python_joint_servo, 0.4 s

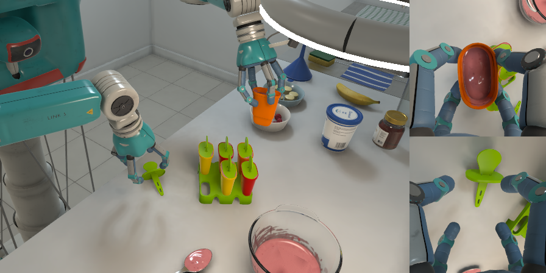R joints 77 22 -71 78 85 -70 45, 477 35 79, 1 31 -95, 91 39 14, 67, tips 0 -40 123, 40 0 123, 0 40 123, -40 0 123. L joints 77 51 -58 78 -106 73 4, 645 240 220, 47 -14 -87, 67 -58 46, 41, tips 0 28 123, 28 0 123, 0 -27 123, -23 0 122. Torso joints 536. Camera 889 -396 602, -42 68 -60, 82 56 7
right.servo_j([1.348, 0.377, -1.246, 1.364, 1.479, -1.228, 0.784])
right.gripper.move(0.067)
right.move_thumb(0.000, -0.040, 0.123)
right.move_index(0.040, 0.000, 0.123)
right.move_middle(0.000, 0.040, 0.123)
right.move_ring(-0.040, 0.000, 0.123)
left.servo_j([1.345, 0.887, -1.011, 1.355, -1.849, 1.276, 0.076])
left.gripper.move(0.041)
left.move_thumb(0.000, 0.028, 0.123)
left.move_index(0.028, 0.000, 0.123)
left.move_middle(0.000, -0.027, 0.123)
left.move_ring(-0.023, 0.000, 0.122)
torso.move(0.536)

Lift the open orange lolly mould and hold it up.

right.servo_j([1.076, 0.657, -1.092, 1.649, 1.575, -0.914, 0.376])
right.gripper.move(0.068)
right.move_middle(0.000, 0.041, 0.123)
right.move_ring(-0.041, 0.000, 0.123)
left.servo_j([1.335, 0.889, -0.985, 1.485, -1.751, 1.282, -0.110])
left.gripper.move(0.027)
left.move_thumb(0.000, 0.019, 0.120)
left.move_index(0.013, 0.000, 0.118)
left.move_middle(0.000, -0.013, 0.118)
left.move_ring(-0.013, 0.000, 0.118)
